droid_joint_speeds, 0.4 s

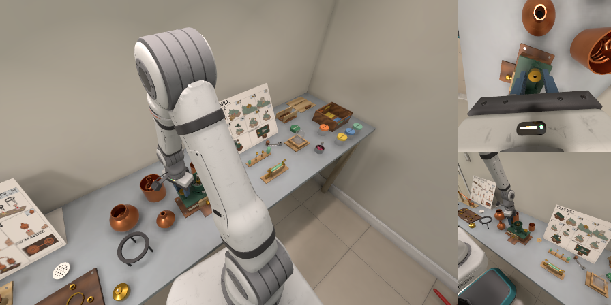R joints -8 28 129 0 22 -112, 456 56 112, 0 0 -100, 87 50 0, 34. Torso joints 518. Base. Camera -7 110 790, 59 -35 -73, -50 -86 0

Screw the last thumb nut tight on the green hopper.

[0.00, 0.00, -0.01, 0.01, 0.02, -2.01, 0.82, 0.000, 0.000, 0.000, 0.000]
